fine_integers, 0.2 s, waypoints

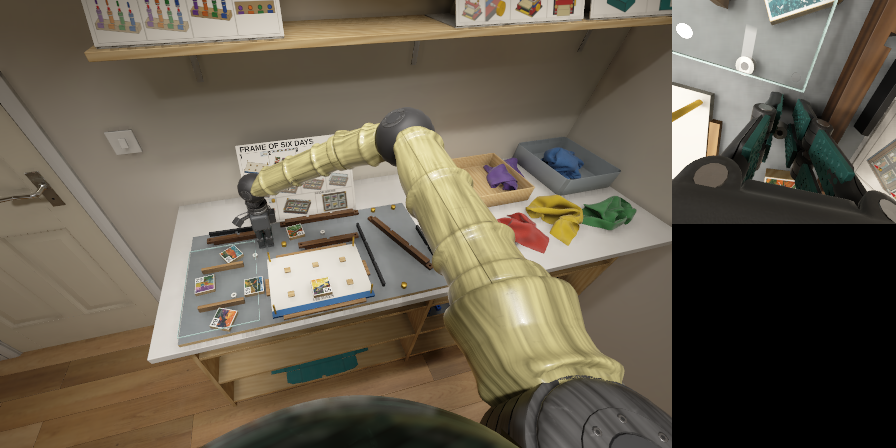R 865 -93 886, 0 0 -100, 98 -18 0, 15. Base. Head -24 44. Camera 125 -34 1649, 66 -29 -70, -41 -91 0
86549,-9331,88583,24077,20161,-11,1486,0,0,0,-4180,7712

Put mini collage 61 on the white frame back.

86556,-9338,88665,24020,20113,50,2986,0,0,0,-4157,7712
